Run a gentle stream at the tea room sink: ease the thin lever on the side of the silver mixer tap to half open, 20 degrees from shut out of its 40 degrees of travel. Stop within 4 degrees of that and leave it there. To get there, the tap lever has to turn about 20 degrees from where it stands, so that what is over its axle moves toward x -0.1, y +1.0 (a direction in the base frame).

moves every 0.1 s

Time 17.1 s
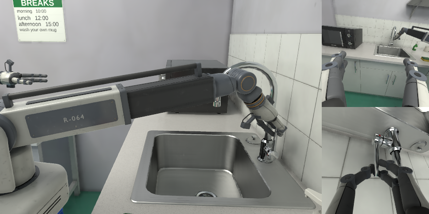C517 R599575448564572525463501593000t500492644i512513646m488500643e535534425 L364550532600507502502495400126t500575645i512426647m488426647e306546506

R489499501499500490500
R488499501499500489500
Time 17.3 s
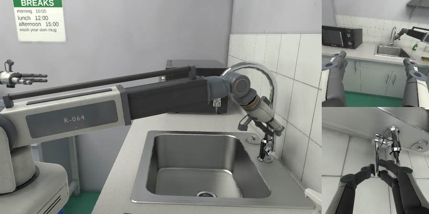C517 R597575448569568524463504593000t500492644i512513646m488500643e531536425 L364550532600507502502495400126t500575645i512426647m488426647e306546506

R488499501499500489500
R489500501499500489500
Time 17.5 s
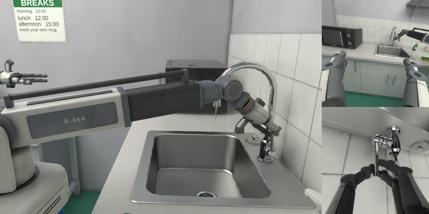C517 R595575448574563524464507593000t500492644i512513647m488500643e526539425 L364550532600507502502495400126t500575645i512426647m488426647e306546506

R488500501500500489500
R488500501500500489500
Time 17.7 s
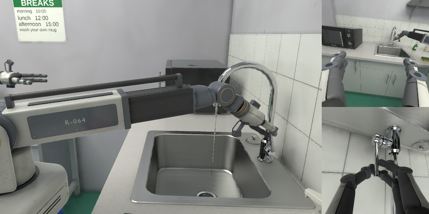C517 R593576448579557524465510593000t500492644i512513647m488500643e521543425 L364550532600507502502495400126t500575645i512426647m488426647e306546506

R489501501499500489500i500473486m500489494
R491500501499500491500
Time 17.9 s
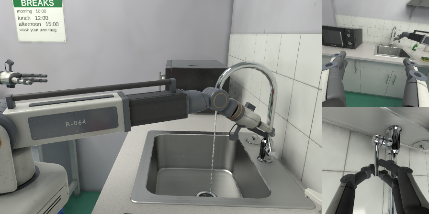C517 R592576448583550524466513593000t500492644i512513646m488500643e517546425 L364550532600507502502495400126t500575645i512426647m488426647e306546506

R493499501500500494500
hold
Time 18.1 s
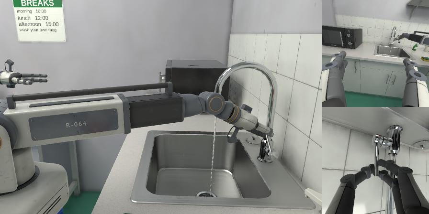C517 R591576448585547524466515593000t500492645i512513646m488500643e515548425 L364550532600507502502495400126t500575645i512426647m488426647e306546506

hold
hold
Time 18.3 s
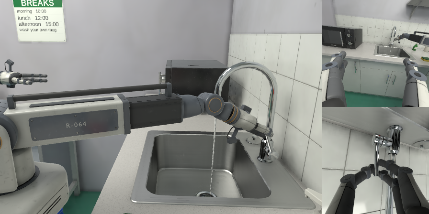C517 R591576448585546524466514593000t500492645i512513646m488500643e515549425 L364550532600507502502495400126t500575645i512426647m488426647e306546506

Rt500526483i500474487m500490494
Rt500513493i500487495m500495497
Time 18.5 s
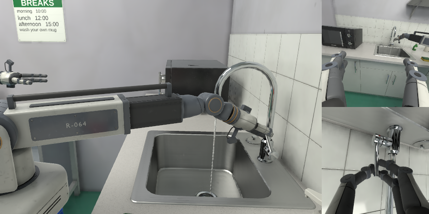C517 R591576448585546524466515593000t500492644i512513646m488500643e515549425 L364550532600507502502495400126t500575645i512426647m488426647e306546506

Rt500499500i500500501m500500501
Rt500499500i500502500m500502500
